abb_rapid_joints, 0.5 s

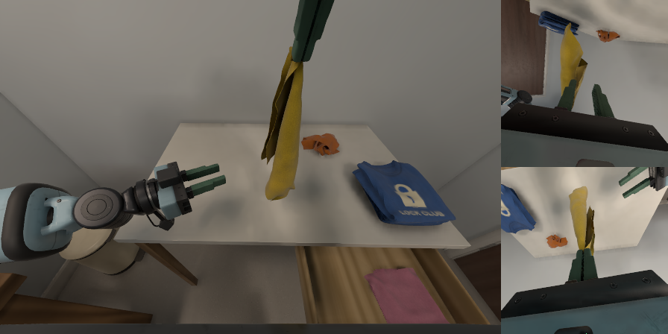R joints 157 22 -84 92 106 -102 67, 477 -71 1240, 38 0 -92, -8 100 -3, 2. L joints 104 64 -95 134 136 10 -61, 455 77 1006, 46 -88 -7, 88 47 -1, 31. Torso joints 388. Base. Head 0 46. Camera 202 0 1292, 70 0 -72, 0 -100 0
T_ROB_R: MoveAbsJ [157.3,21.7,-83.9,91.5,105.8,-101.6,67.5], vmax, fine, tool0;
T_ROB_R: g_MoveTo 1.7;
T_ROB_L: MoveAbsJ [104.3,63.9,-95.4,133.6,135.5,10.2,-60.9], vmax, fine, tool0;
T_ROB_L: g_MoveTo 30.8;
Set_torso [387.9];
Set_base [0.0,0.0,0.0];
Set_head [0.0,45.9];

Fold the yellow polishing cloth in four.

T_ROB_R: MoveAbsJ [157.3,21.8,-83.9,91.6,105.8,-101.5,67.4], vmax, fine, tool0;
T_ROB_R: g_MoveTo 4.1;
T_ROB_L: MoveAbsJ [115.4,57.5,-108.0,135.7,144.2,24.1,-65.7], vmax, fine, tool0;
T_ROB_L: g_MoveTo 27.8;
Set_head [-0.1,45.9];
